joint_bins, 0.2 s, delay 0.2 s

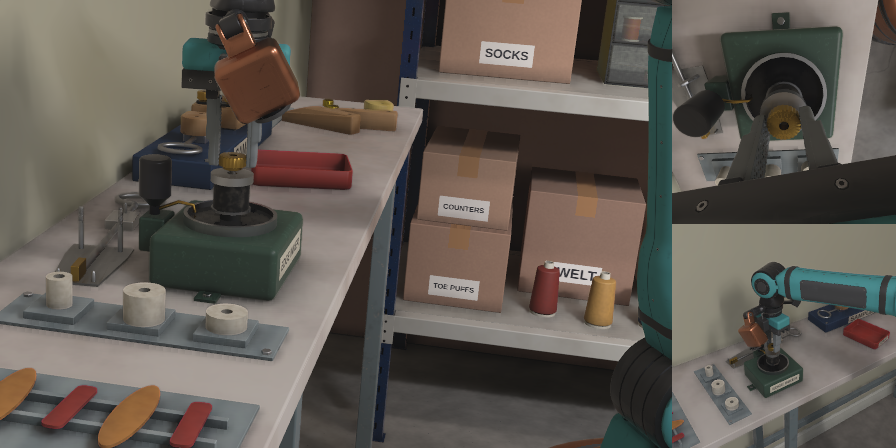R joints -50 4 92 0 84 -73, 471 495 139, 0 0 -100, -84 -55 0, 29. Camera -197 1373 414, 49 -82 -30, -84 -53 7

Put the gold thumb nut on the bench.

128 128 128 128 128 123 0
